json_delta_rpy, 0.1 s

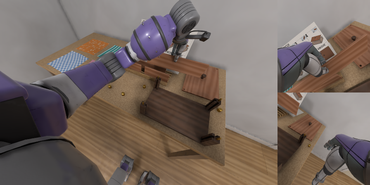R 396 -332 246, 0 0 -100, 100 0 0, 96, tips 15 -12 123, 21 106 124, 4 106 125, -13 107 122. L 619 66 226, 0 0 -100, -100 1 0, 2, tips 15 -37 124, 20 -55 125, 3 -54 125, -12 -53 121. Base. Head 29 54. Camera 145 35 517, 51 28 -81, 48 -88 0

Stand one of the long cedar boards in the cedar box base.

{"left": {"position": {"x": -8.7, "y": -14.6, "z": -0.4}, "grip": 0.00}}
